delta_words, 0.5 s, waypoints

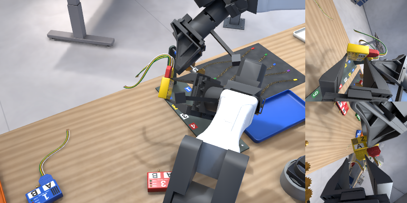R 68 527 666, -73 50 -46, -13 -76 -64, 48. L 45 534 590, -64 40 65, 24 -70 67, 49. Camera 757, 0 70 72, 100 1 0

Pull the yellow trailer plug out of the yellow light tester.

R left 10 up 28 near 6 tipaway 5 tipleft 3 L away 1 tipaway 0 close 10
